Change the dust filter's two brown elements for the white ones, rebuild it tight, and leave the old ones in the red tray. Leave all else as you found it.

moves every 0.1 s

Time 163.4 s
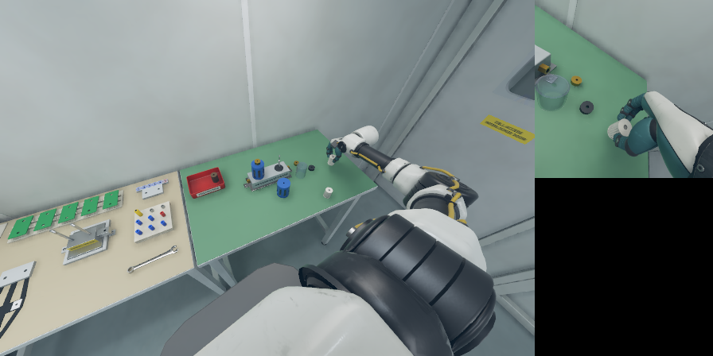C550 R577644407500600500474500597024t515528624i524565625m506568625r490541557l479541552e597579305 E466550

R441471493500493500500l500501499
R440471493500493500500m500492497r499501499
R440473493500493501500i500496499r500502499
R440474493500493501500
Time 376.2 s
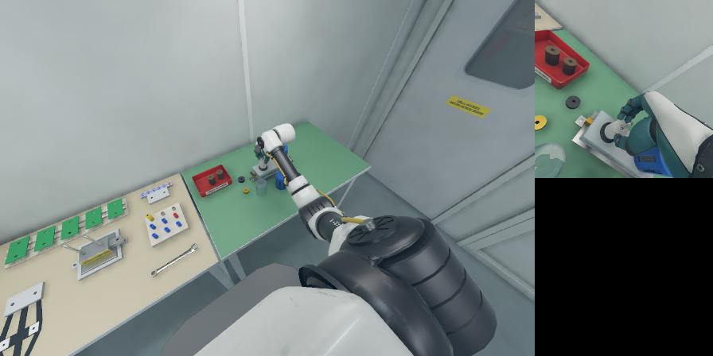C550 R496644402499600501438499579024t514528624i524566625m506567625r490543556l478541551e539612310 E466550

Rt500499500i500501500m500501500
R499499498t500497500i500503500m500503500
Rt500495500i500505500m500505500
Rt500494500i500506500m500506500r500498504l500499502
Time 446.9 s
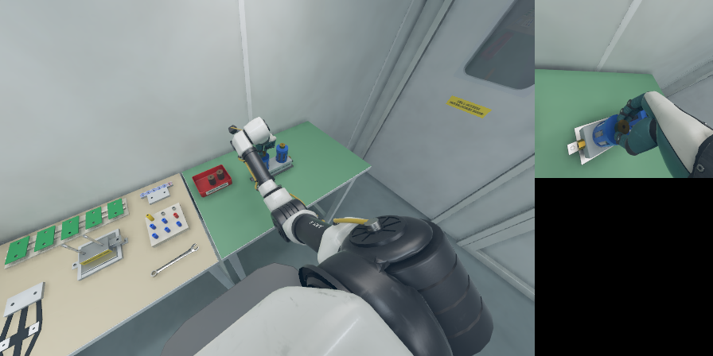C550 R496634402499600500534501594018t515531624i524563624m507565625r490542556l478541551e517611308 E466550

R500497499500557499500t503527489i498489496m498485493
R500497498500553499500t503523491i498491497m499486494
R500497498499545499500t502521492i498492497m499488495
R500497498499537499500t502520493i499493498
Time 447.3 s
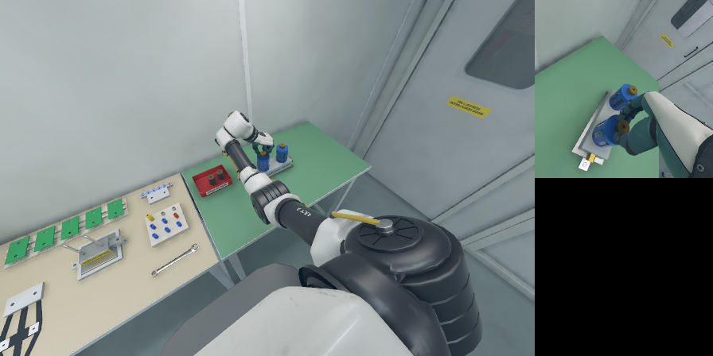C550 R496634402499600500589500546018t515531624i523563624m507565625r490543556l478541551e504598316 E466550

R500497498500534499500t501515495i499494498m499491496
R500497497500523500500t500507498i500497499m500496498
Rt500499500i500501500m501500500
R500497497500491500500t500497500i500502500m501502500
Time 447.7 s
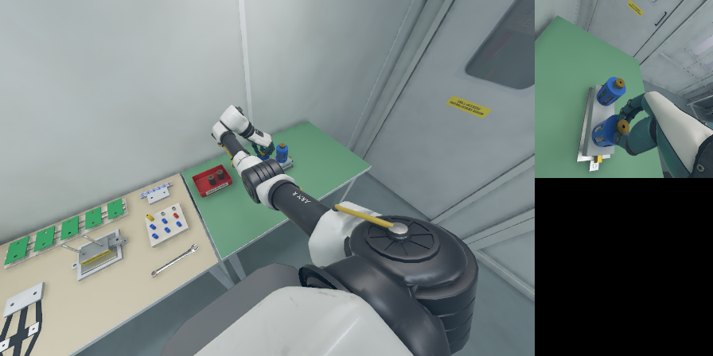C550 R496634402500600500599500514020t515530624i524564625m507566625r490543556l478541551e500586322 E466550

R500497497500476500500t500496500i499504500m500504500
R500498497500467500500t500494500i499506500m499505500r500499502l500499502
R500498498500460500500i500506500m499503500r500498506l500499503
R500499499500451500500i500503500r500499505l501497504
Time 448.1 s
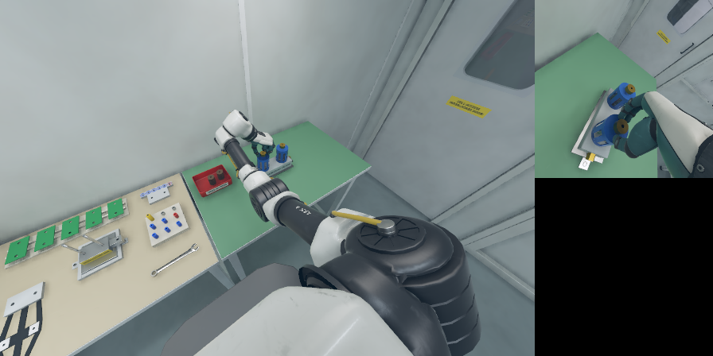C550 R496633402500600500584500555032t515524624i523570625m506571625r490542558l478541553e505600314 E466550

R500499498500445500500i500500501m500499500r500499503l501499505
R501498498501444500500r500500502
R500498498501444500500r500500502l500500503
R500498499500443500500t500500501r500500502
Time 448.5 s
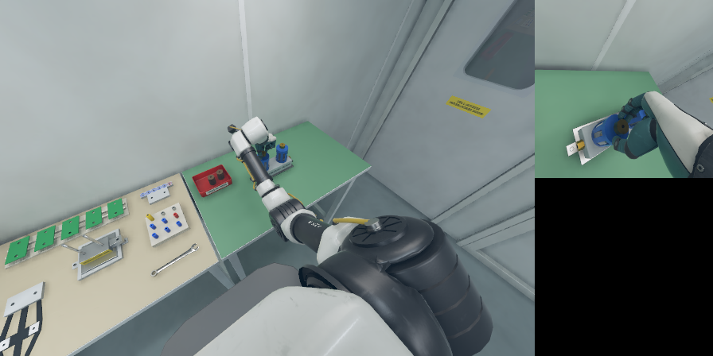C550 R496634402500600500520500598033t515523624i523571626m506570625r490541562l479539558e520612307 E466550

R500498499500443500500r500500502l500500502
R500498499500442501500r500500502
R500498498499443501500r500500502
R500497498499445501500
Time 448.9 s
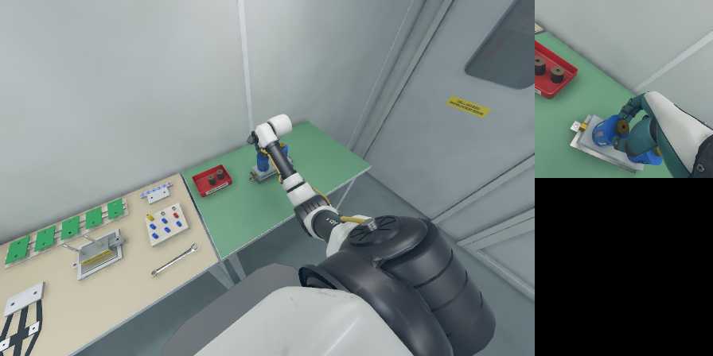C550 R496634401501600500441501581032t515523625i523570626m506570625r490541565l478539560e537611312 E466550

R500497499499446501500r500499501
R500498499499448501500
R500497500499451501500t500506500i500494500m500495500
R500497499499459501500
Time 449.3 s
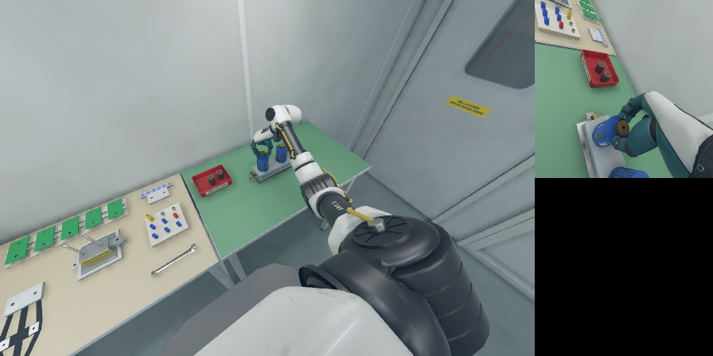C550 R496634401501600500402501520030t515524625i523569626m506569625r490540566l478539560e538599324 E466550

R500497499500467501500t500506500i500494500m500495500
R500498498500471501500t500504499i500497499m500499500
R500497498500475501500t501521493i499490497m500492497r500500498l501500498
R500497497500485500500t503535484i498483493m499485492r500500497
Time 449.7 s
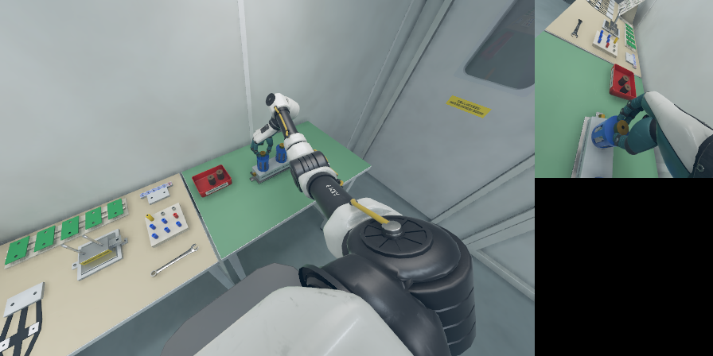C550 R496634402500600500403500477020t516529624i523564625m506565625r490540565l479539559e530585332 E466550

Rt503535484i498483494m499484493l501500497
Rt502533486r500500497
Rt501531487r500500497l500500497
Rt501528488i497486495m500487494r500500497
